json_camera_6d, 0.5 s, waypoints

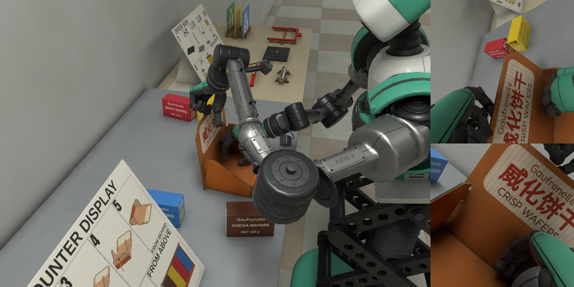R 51 42 1125, -36 75 55, -92 -39 -6, 33, tips 18 21 124, 21 69 125, 4 69 126, -13 69 122, -27 71 109. L -12 -54 999, -10 89 44, 39 44 -81, 31, tips 16 -16 107, 15 -82 108, 6 -44 74, -10 -41 66, -21 -39 60. Base. Camera 683, -1 -83 -55
{"right": {"position": [0.051, 0.042, 1.125], "rotation": [-0.170, 0.529, -0.831, -0.917, -0.393, -0.063], "gripper": 0.033, "thumb": [0.018, 0.021, 0.124], "index": [0.021, 0.069, 0.125], "middle": [0.004, 0.069, 0.126], "ring": [-0.013, 0.069, 0.122], "little": [-0.027, 0.071, 0.109]}, "left": {"position": [-0.012, -0.054, 0.999], "rotation": [0.916, -0.090, 0.390, 0.388, 0.438, -0.811], "gripper": 0.031, "thumb": [0.016, -0.016, 0.107], "index": [0.015, -0.082, 0.108], "middle": [0.006, -0.044, 0.074], "ring": [-0.010, -0.041, 0.066], "little": [-0.021, -0.039, 0.060]}, "base": [0.000, 0.000, 0.000]}

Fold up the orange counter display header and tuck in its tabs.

{"right": {"position": [0.050, 0.056, 1.138], "rotation": [-0.175, 0.546, -0.820, -0.917, -0.392, -0.066], "gripper": 0.049, "thumb": [0.013, 0.004, 0.125], "index": [0.021, 0.069, 0.125], "middle": [0.004, 0.069, 0.126], "ring": [-0.013, 0.069, 0.122], "little": [-0.027, 0.071, 0.109]}, "left": {"position": [-0.008, -0.054, 1.002], "rotation": [0.925, -0.082, 0.372, 0.368, 0.439, -0.820], "gripper": 0.016, "thumb": [0.016, -0.016, 0.107], "index": [0.017, -0.069, 0.105], "middle": [0.006, -0.044, 0.074], "ring": [-0.010, -0.041, 0.066], "little": [-0.021, -0.039, 0.060]}, "base": [0.000, 0.000, 0.000]}
